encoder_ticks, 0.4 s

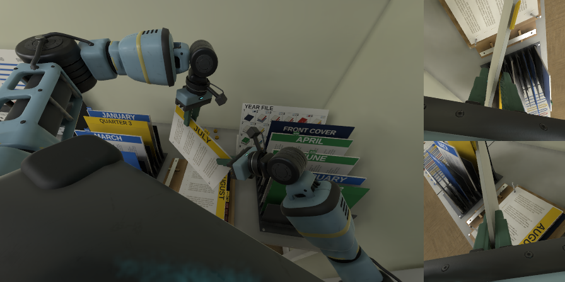R joints 51 4 -52 104 55 -67 -4, 385 167 280, 8 83 -55, 96 -20 -17, 5. L joints 120 51 -105 104 99 -102 -53, 431 319 356, -12 23 -97, -96 22 17, 21. Torso joints 504. Base. Head 30 45. Camera 102 41 681, 61 35 -71, 50 -87 0
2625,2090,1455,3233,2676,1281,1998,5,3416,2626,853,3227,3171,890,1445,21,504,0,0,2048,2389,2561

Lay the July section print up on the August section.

2583,2101,1450,3229,2673,1320,1982,0,3450,2606,873,3209,3203,852,1477,21,504,0,0,2048,2390,2561
